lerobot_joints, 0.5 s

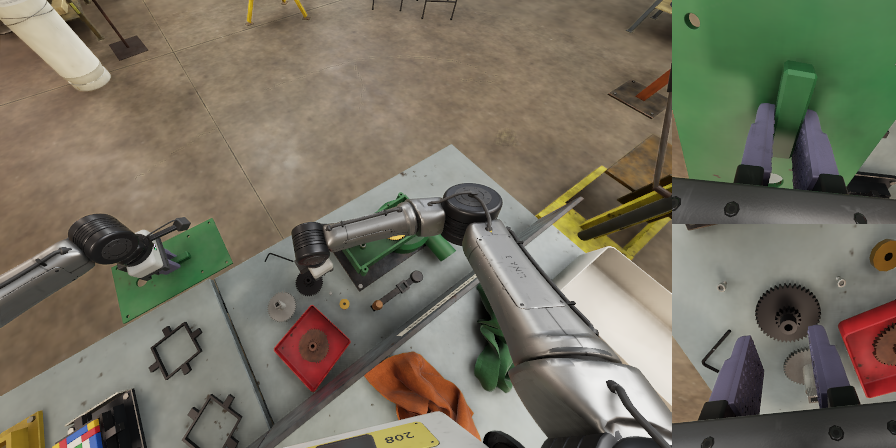R joints 69 17 -96 108 67 -85 -19, 392 12 134, 0 0 -100, -92 -39 0, 38. L joints 81 69 -98 111 80 -76 -24, 447 381 194, 0 0 -100, -92 -38 0, 18. Torso joints 406. Base. Camera 220 -11 753, 42 -8 -90, -18 -98 0
{"right_j1.pos": 69.1, "right_j2.pos": 16.6, "right_j3.pos": -96.3, "right_j4.pos": 107.7, "right_j5.pos": 67.2, "right_j6.pos": -85.0, "right_j7.pos": -19.4, "right_grip.pos": 40, "left_j1.pos": 80.5, "left_j2.pos": 69.5, "left_j3.pos": -98.0, "left_j4.pos": 111.4, "left_j5.pos": 80.5, "left_j6.pos": -75.7, "left_j7.pos": -24.3, "left_grip.pos": 19, "t1.pos": 406.0, "forward.pos": 0.0, "left.pos": 0.0, "turn_left.pos": 0.0}

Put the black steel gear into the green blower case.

{"right_j1.pos": 64.8, "right_j2.pos": 10.6, "right_j3.pos": -98.8, "right_j4.pos": 101.3, "right_j5.pos": 62.8, "right_j6.pos": -82.6, "right_j7.pos": -18.3, "right_grip.pos": 40, "left_j1.pos": 80.7, "left_j2.pos": 69.6, "left_j3.pos": -97.8, "left_j4.pos": 111.4, "left_j5.pos": 80.6, "left_j6.pos": -75.9, "left_j7.pos": -24.4, "left_grip.pos": 0, "t1.pos": 406.2, "forward.pos": 0.0, "left.pos": 0.0, "turn_left.pos": 0.0}
